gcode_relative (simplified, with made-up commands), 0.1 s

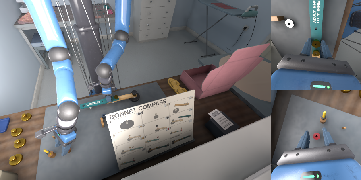R 544 -384 71, 15 -47 -87, -95 -31 0, 45. L 380 -75 69, 0 0 -100, -92 40 0, 32. Base. Camera 855 -206 689, -54 38 -75, 53 85 4

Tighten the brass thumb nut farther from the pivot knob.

T2 G91 G1 X0.0 Y0.0 Z0.0 A0.0 B0.0 C12.5 S32.0
